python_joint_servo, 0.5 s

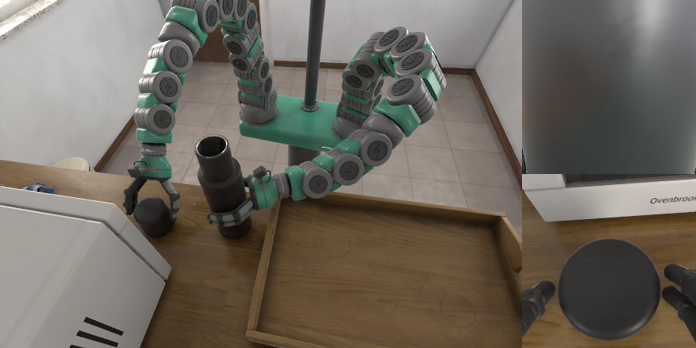R joints 9 6 -2 24 28 9 57, 748 -246 57, 67 8 -74, 11 -99 0, 101, tips 0 -60 145, 12 58 147, -12 58 147. L joints -21 8 29 26 74 13 -55, 710 -71 129, 52 -86 0, -86 -52 0, 80, tips 0 51 146, 12 -46 147, -12 -46 147. Camera 997 186 663, -57 -26 -78, -33 94 -7
right.servo_j([0.151, 0.105, -0.036, 0.418, 0.486, 0.157, 0.999])
right.gripper.move(0.101)
right.move_thumb(0.000, -0.060, 0.145)
right.move_index(0.012, 0.058, 0.147)
right.move_middle(-0.012, 0.058, 0.147)
left.servo_j([-0.361, 0.134, 0.505, 0.457, 1.299, 0.220, -0.965])
left.gripper.move(0.080)
left.move_thumb(0.000, 0.051, 0.146)
left.move_index(0.012, -0.046, 0.147)
left.move_middle(-0.012, -0.046, 0.147)

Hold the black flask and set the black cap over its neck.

right.servo_j([0.152, 0.104, -0.041, 0.419, 0.490, 0.156, 1.008])
right.gripper.move(0.087)
right.move_thumb(0.000, -0.053, 0.145)
right.move_index(0.012, 0.049, 0.147)
right.move_middle(-0.012, 0.049, 0.147)
left.gripper.move(0.065)
left.move_thumb(0.000, 0.044, 0.146)
left.move_index(0.012, -0.037, 0.147)
left.move_middle(-0.012, -0.037, 0.147)
